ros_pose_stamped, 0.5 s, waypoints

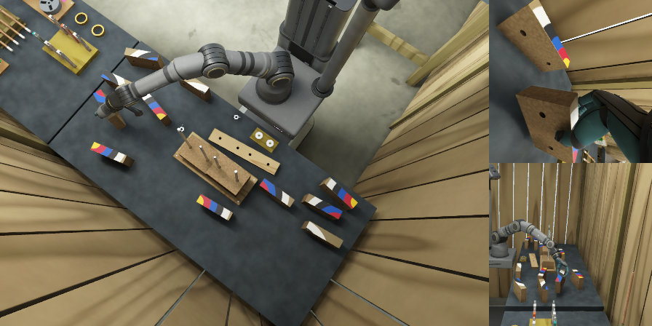R 538 -447 124, -18 -49 -85, 95 -31 -2, 28, tips 13 19 104, 17 60 105, 3 60 105. Base. Camera 575 231 1296, -16 -11 -98, -60 80 0
pose: {position: {x: 0.5383, y: -0.4467, z: 0.1242}, orientation: {x: 0.777, y: 0.567, z: -0.225, w: 0.153}}
gripper: {position: 0.0281}
thumb: {thumb_x: 0.0133, thumb_y: 0.0191, thumb_z: 0.1042}
index: {index_x: 0.0173, index_y: 0.0598, index_z: 0.1049}
middle: {middle_x: 0.0032, middle_y: 0.0598, middle_z: 0.1054}
base: {forward: 0.0000, left: 0.0000, turn_left: 0.000}

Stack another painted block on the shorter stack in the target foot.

pose: {position: {x: 0.4723, y: -0.3393, z: 0.2419}, orientation: {x: 0.910, y: 0.391, z: -0.044, w: -0.134}}
gripper: {position: 0.0131}
thumb: {thumb_x: 0.0142, thumb_y: 0.0390, thumb_z: 0.0984}
index: {index_x: 0.0169, index_y: 0.0473, index_z: 0.1019}
middle: {middle_x: 0.0034, middle_y: 0.0505, middle_z: 0.1025}
base: {forward: 0.0001, left: 0.0001, turn_left: 0.000}
